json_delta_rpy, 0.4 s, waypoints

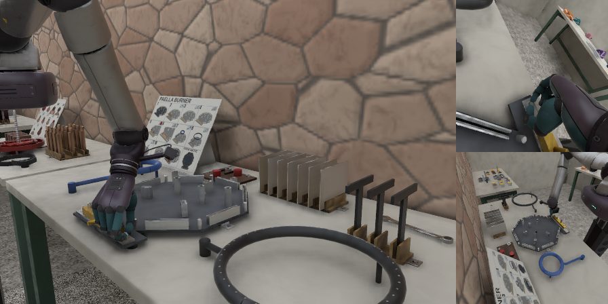R 253 -269 842, 0 0 -100, -54 -84 0, 2, tips 19 33 106, 18 57 109, 6 44 69, -9 40 61, -21 40 55. Base. Camera 157 -1024 1189, 41 89 -22, 91 -42 -2

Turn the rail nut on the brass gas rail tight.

{"arm": {"position": {"x": 1.5, "y": 2.0, "z": -0.3}, "rotation": {"roll": -0.2, "pitch": -0.2, "yaw": -63.7}, "grip": 0.00, "thumb": {"thumb_x": -1.0, "thumb_y": 14.0, "thumb_z": -7.8}, "index": {"index_x": 2.9, "index_y": -15.0, "index_z": -10.0}, "middle": {"middle_x": 0.0, "middle_y": 0.0, "middle_z": -4.9}, "ring": {"ring_x": -0.9, "ring_y": 0.9, "ring_z": -4.4}, "little": {"little_x": -0.2, "little_y": 1.0, "little_z": -2.7}}, "base": {"forward": 0.2, "left": 0.0, "turn_left": 0.0}}
